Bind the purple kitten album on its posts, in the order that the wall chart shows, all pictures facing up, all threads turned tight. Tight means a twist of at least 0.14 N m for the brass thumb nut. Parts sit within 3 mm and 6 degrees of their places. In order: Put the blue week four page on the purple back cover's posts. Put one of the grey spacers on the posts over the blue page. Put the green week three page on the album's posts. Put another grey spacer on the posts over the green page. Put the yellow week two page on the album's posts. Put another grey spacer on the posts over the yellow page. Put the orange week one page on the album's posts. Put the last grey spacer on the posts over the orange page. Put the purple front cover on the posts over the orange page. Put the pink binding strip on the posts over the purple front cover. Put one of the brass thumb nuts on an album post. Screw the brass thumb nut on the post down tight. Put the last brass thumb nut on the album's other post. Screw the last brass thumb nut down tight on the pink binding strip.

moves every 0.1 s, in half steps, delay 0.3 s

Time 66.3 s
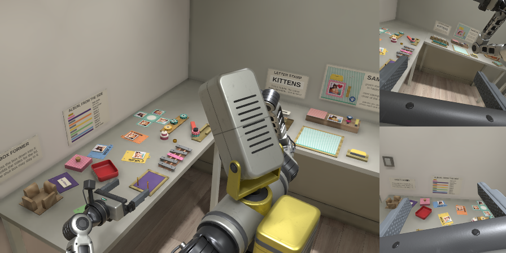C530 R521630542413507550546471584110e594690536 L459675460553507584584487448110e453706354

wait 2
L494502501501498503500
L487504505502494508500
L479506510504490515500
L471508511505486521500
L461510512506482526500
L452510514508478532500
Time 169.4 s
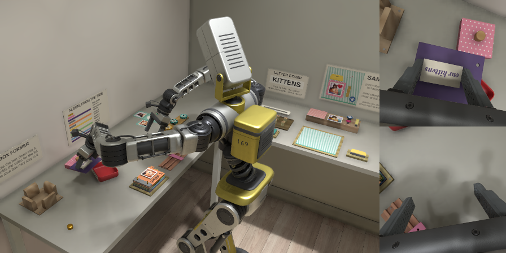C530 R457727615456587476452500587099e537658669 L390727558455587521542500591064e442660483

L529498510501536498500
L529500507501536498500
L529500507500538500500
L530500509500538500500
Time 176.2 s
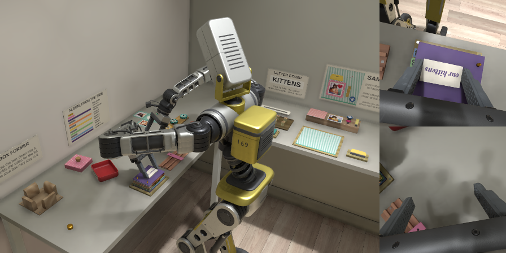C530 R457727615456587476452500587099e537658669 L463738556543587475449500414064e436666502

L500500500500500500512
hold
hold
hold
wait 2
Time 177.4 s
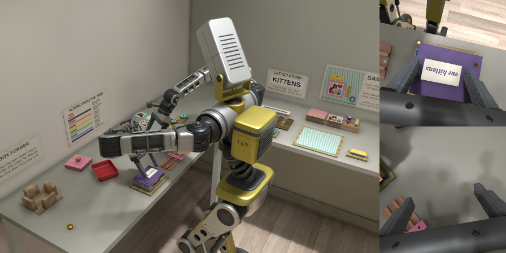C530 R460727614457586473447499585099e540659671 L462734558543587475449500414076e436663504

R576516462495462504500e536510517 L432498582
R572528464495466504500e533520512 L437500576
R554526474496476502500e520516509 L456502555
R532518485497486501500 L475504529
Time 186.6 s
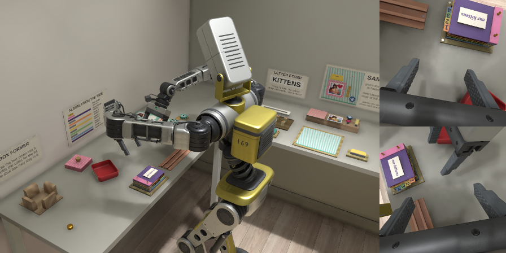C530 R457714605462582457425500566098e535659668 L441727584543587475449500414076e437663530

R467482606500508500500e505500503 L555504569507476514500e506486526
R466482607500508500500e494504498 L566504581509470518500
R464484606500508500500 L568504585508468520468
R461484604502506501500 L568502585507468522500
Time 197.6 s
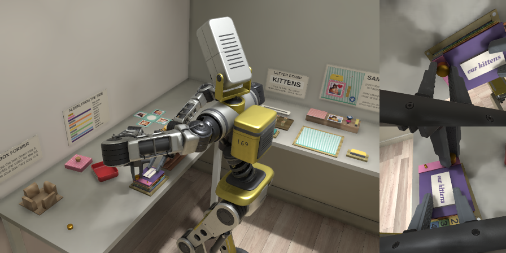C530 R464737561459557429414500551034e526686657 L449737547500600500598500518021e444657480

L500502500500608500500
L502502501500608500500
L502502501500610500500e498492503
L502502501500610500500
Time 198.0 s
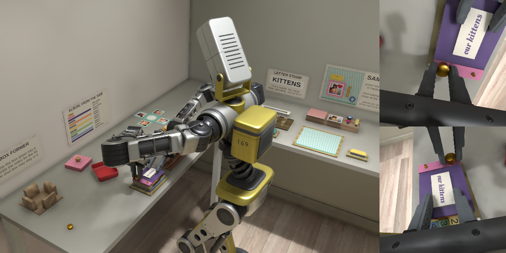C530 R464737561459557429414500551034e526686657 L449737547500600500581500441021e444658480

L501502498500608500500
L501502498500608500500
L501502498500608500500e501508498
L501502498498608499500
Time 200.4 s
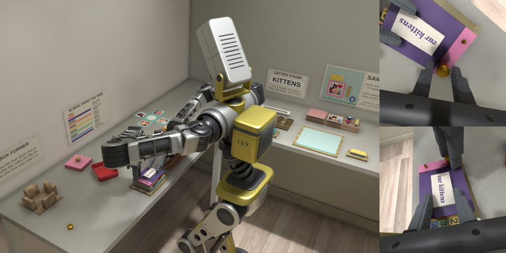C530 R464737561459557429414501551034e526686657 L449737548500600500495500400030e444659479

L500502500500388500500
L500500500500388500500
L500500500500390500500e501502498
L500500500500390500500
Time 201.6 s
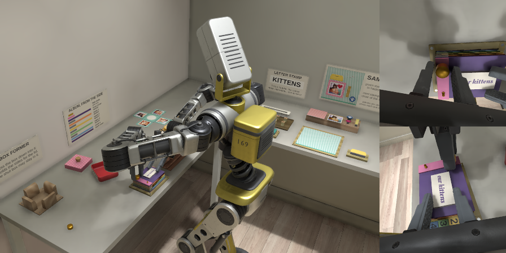C530 R464737561459557429414500551034e526686657 L449738548500600500564500577030e445662478

L500500500500390500500
L500500500500390500500e501502503
L500500500500390500500
L500500500500392500500
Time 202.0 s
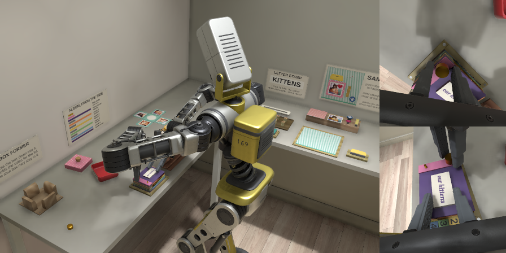C530 R464737561459557429414500551034e526686657 L449738548500600500486500599030e445662478

L500500500500412500500
L500500500500442500488e498496503
L500500500500484500500
L499500502500526500500
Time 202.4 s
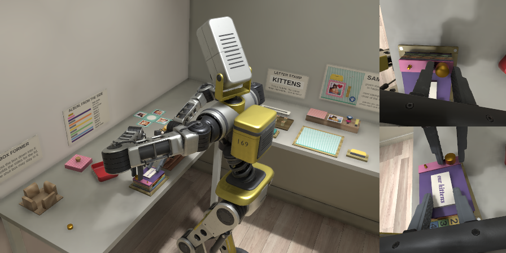C530 R464737561459557429414500551034e526686657 L449737548499600500415499553030e445663478

L499500502500568500500
L499500502500596500500
L500500500500608500500
Re499500502 L500500500500610500500e499492502
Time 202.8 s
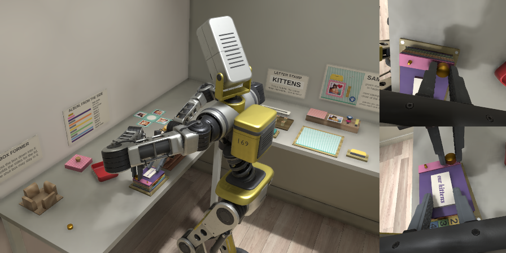C530 R464737561459557429414500551034e526686657 L449737548500600500419500558020e445663478

L499500502500610500500
L499500502500610500500
L499500502500610500500
L500500500500610500500e500494500
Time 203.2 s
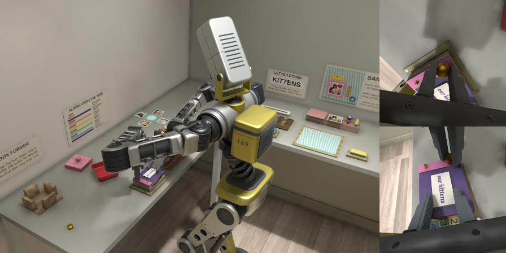C530 R464737561459557429414501551034e526686657 L449738548500600500496500600020e445662478

L500500500500612500500
L499500502500612500500
L499502502500610500500
L499502502500610500500e498492503
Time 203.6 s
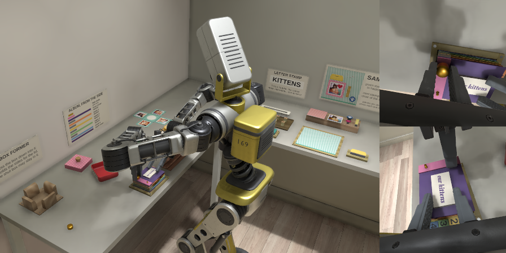C530 R464737561459557429414501551034e526686657 L449738548500600500563500577020e445661479

L499502502500610500500
L500502500500610500500
L500502500500610500500
L500502500500610500500e500496500
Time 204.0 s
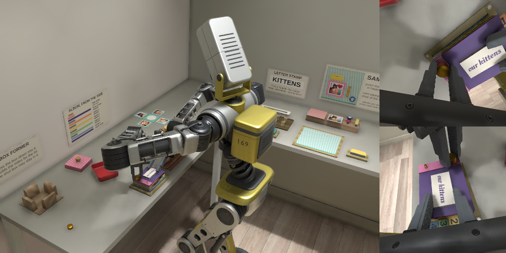C530 R464737561459557429414500551034e526686657 L449738548500600500600500505020e444661479

L499502502500610500500
L499502502500610500500
L500502500501610498500e500494500
L500502500500610500500
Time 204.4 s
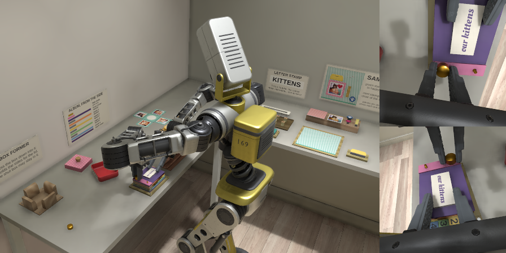C530 R464737561459557429414500551034e526686657 L449738548500600500571500430020e444660479

L500502500500610500500
L500502500500612500500e499492502
L500502500500612500500
L500502500500610500500
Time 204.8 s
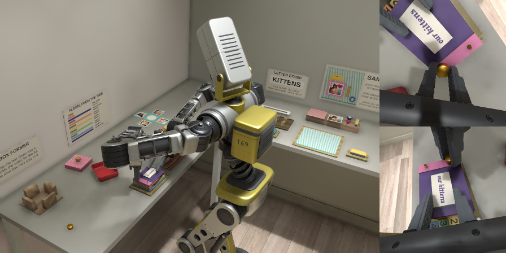C530 R464737561459557429414500551034e526686657 L449738548500600500496500400020e444659480

L500502500500610500500
L500502500500606500500
L498502499500586500500e499492504
L498502499500560500500
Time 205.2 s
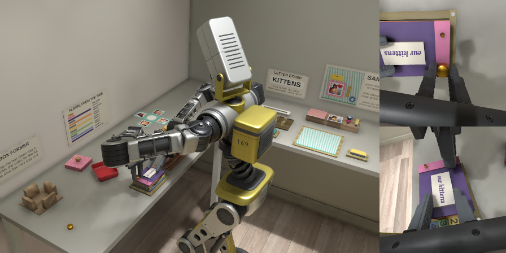C530 R464737561459557429414500551034e526686657 L449738548500600500423500436020e444658480

L498502499500532500500
hold
hold
L500502500500482500509
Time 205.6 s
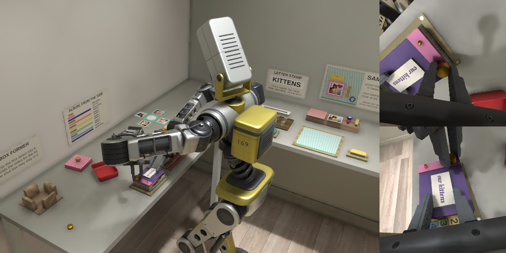C530 R464737561459557429414500551034e526686657 L449738548500600500401500488020e444657480

L500502500500462500500
L500500500500430500500
L498498499500404500500
L500500500500392500500
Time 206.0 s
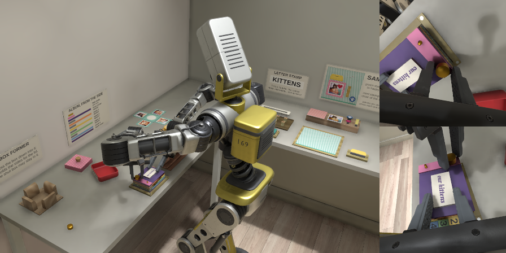C530 R464737561459557429414500551034e526686657 L449738548500600500402500481029e444657480

L500500500500390500500e499500504
L499498502500390500500
L499498502500390500500
L500500500500390500500
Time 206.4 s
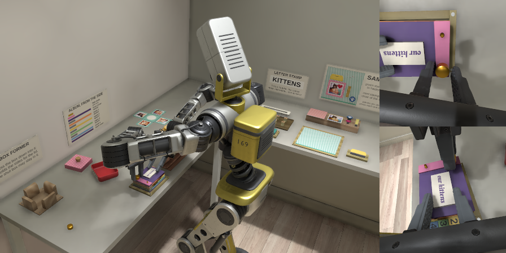C530 R464737561459557429414500551034e526686657 L449738547500600500438500421029e444659480

L501500498500390500500e501500498
L500498500500390500500
L500498500500390500500
L500502500500390500500
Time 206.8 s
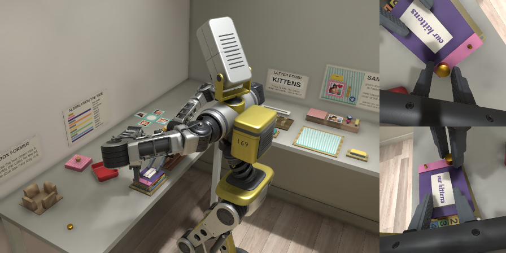C530 R464737561459557429414500551034e526686657 L448738547500600500526500404029e444659479

L500500500500390500500e501504498
L500500500500390500500
L500500500500390500500
L500500500500390500500e500500500
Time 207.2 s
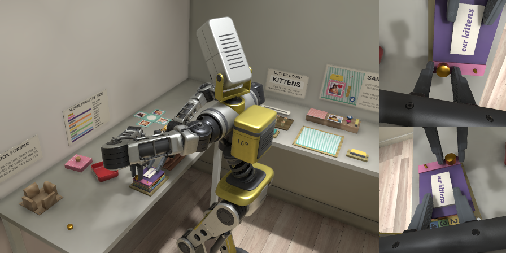C530 R464737561459557429414500551034e526686657 L448737548500600500589500454029e444660479

L500500500500390500500
L500500500500390500500
L500502500500388500500
L500500500500390500500e501496498
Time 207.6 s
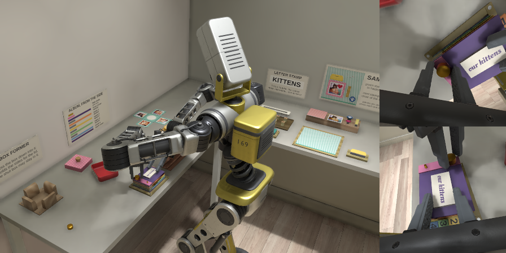C530 R464737561459557429414500551034e526686657 L448737548500600500597500525029e444661479

L500500500500390500500
L502500501499390502500
L500500500500390500500
L500500500500390500500
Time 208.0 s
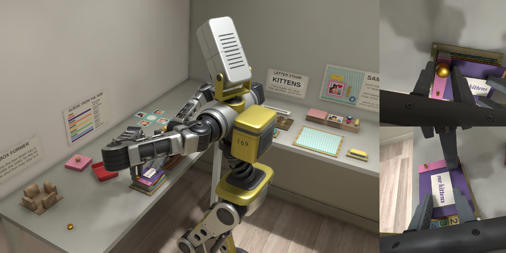C530 R464737561459557429414500551034e526686657 L448737548500600501547499589029e445661478

L500500500500390500500e499500502
L500500500500390500500
L500500500500394500500
L500500500500414500500
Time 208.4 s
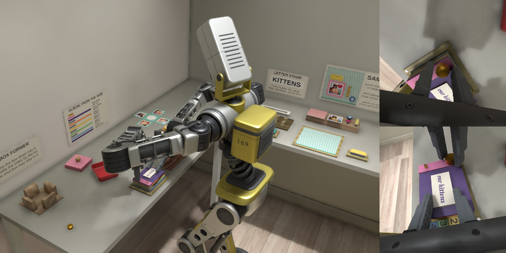C530 R464737561459557429414500551034e526686657 L449738548500600500466500594029e445663478

L500500500500440500489
L500500500500484500500
L498500499500526500500e498494503
L500500500500566500500
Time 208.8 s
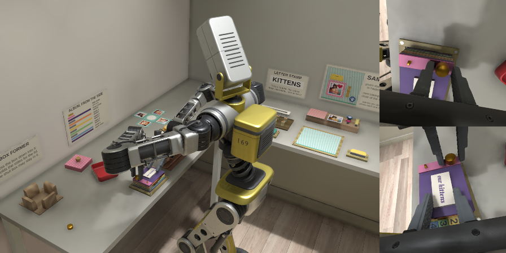C530 R464737561459557429414500551034e526685657 L448737548499600500413499550028e445663478

L500500500500596500497
L499500502500608500500
Re499500502 L499500502500610500500e498494503
L499500502500610500500
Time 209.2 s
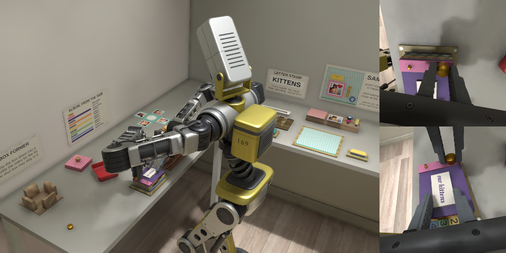C530 R464737561459557429414501551034e526686657 L449737548500600500431499572020e445663478

L499500502500610500500
L499500502500610500500
L500500500500610500500e499492504
L500500500500612500500
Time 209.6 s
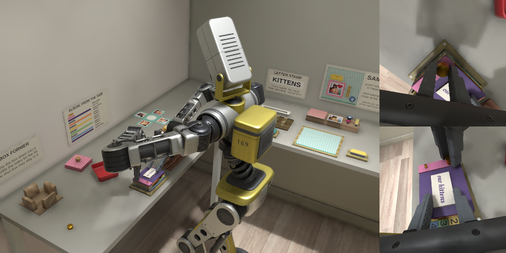C530 R464737561459557429414501551034e526686657 L449737548500600500506500600020e445662478

L499500502500612500500
L499502502500610500500
L499502502502610501500e499494504
L499500502502610501500
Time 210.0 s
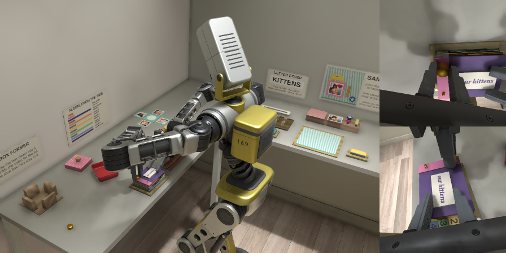C530 R464737561459557429414501551034e526685657 L449737547501600500578499562020e445661479

L499500502500610500500
L499500502500610500500
L499502502502610501500e500496500
L499502502502610501500
